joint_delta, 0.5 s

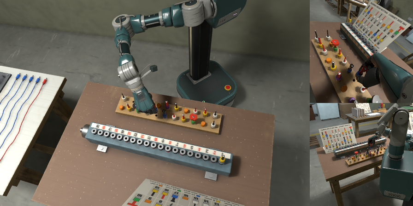R joints 104 124 -94 108 97 -63 1, 302 -540 890, 6 23 -97, 96 -27 0, 5, tips 14 32 124, 16 61 125, 7 44 67, -9 40 59, -21 40 53. Torso joints 571. Base. Camera 808 -673 1874, -47 13 -87, 49 86 -13

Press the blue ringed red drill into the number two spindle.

R478338549454464490632495t503527489i505474488m500501497r499501498l500501498 B500500500
